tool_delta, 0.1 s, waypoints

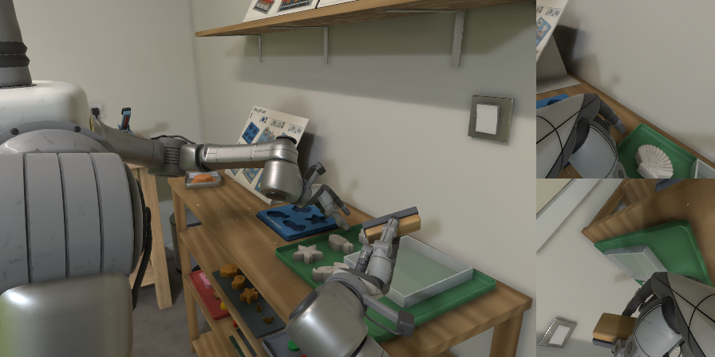R 194 290 584, 49 -59 64, 23 79 56, 19, tips 15 28 133, 17 77 136, 7 49 68, -11 46 61. L 184 414 922, 70 70 -10, -14 0 -99, 48, tips 11 -7 134, 16 -95 135, 7 -47 80, -11 -44 71. Base. Camera 480, -1 31 95, 100 4 0

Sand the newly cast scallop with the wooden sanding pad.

R500500500500500500485t513531489i504467489m500500501r500500500 L504500506499500501499t500500500i500500500m500500500r500500500 B500500500
